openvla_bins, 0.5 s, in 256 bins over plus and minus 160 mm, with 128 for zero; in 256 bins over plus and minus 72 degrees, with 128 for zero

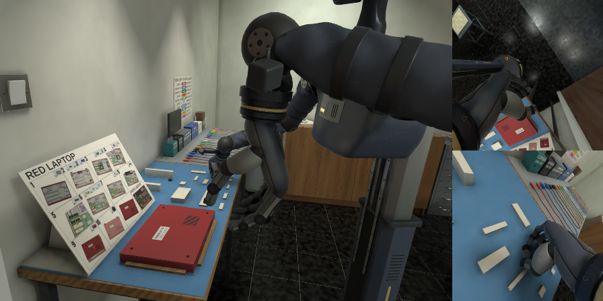R -61 133 1353, -4 96 29, -35 -29 89, 5, tips 18 32 107, 18 60 108, 6 44 68, -10 40 60, -21 39 55. L -2 82 387, -67 68 31, -73 -68 -7, 31, tips 15 -24 124, 21 -70 125, 4 -69 125, -12 -69 122, -28 -72 110. Base. Camera 522, 4 -96 -29

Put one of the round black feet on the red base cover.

121 109 99 128 123 127 0 128 129 128 128 127 128 128 128 125 128 129 126 128 129 125 128 128 128 128 128 128 82 128 128 128 128 128 128 128 128 128 128 128 128 128 128 128 128 128 128
